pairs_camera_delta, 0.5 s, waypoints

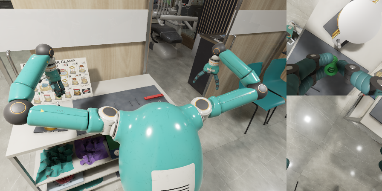R 413 -77 1047, -7 79 61, -87 -35 35, 126, tips 0 -75 146, 12 74 147, -12 74 147. L -468 -15 869, -7 79 61, -82 -39 42, 6, tips 0 11 145, 12 -9 146, -12 -15 147. Base. Camera 810, 8 -79 -61

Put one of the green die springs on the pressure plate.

R: position x=+0 y=+0 z=+0 | L: position x=-18 y=+0 z=-6 rotation rx=+0.2 ry=-2.6 rz=-1.5 grip=-6 thumb thumb_x=+0 thumb_y=-9 thumb_z=-4 index index_x=+0 index_y=+3 index_z=-1 middle middle_x=+0 middle_y=+14 middle_z=-5 | base forward=+0 left=+0 turn_left=+0.0
